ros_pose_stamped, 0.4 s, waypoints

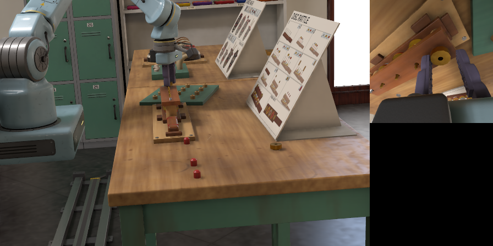R 440 122 89, 0 0 -100, 42 91 0, 33. Base. Camera 386 -1626 405, 5 97 -25, 100 -7 -6
pose: {position: {x: 0.4402, y: 0.1220, z: 0.0891}, orientation: {x: 0.215, y: 0.977, z: 0.000, w: 0.002}}
gripper: {position: 0.0326}
base: {forward: 0.0000, left: 0.0000, turn_left: 0.000}

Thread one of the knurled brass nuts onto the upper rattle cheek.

pose: {position: {x: 0.4461, y: 0.1215, z: 0.0891}, orientation: {x: -0.009, y: 1.000, z: 0.000, w: 0.001}}
base: {forward: 0.0000, left: 0.0006, turn_left: 0.000}
